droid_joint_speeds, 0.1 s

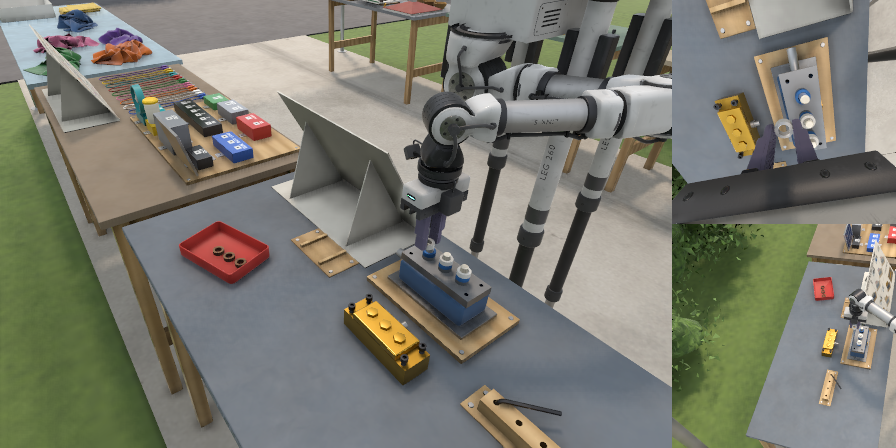R joints -99 98 85 133 81 88 56, 536 185 160, 1 0 -100, -100 1 -1, 24. Torso joints 677. Base. Camera 1037 599 639, -48 -66 -58, -81 58 0

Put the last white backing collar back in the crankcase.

[-0.17, -0.01, -0.01, 0.41, 0.01, -0.05, -0.24, 0.85, 0.000, 0.000, 0.000, 0.00]
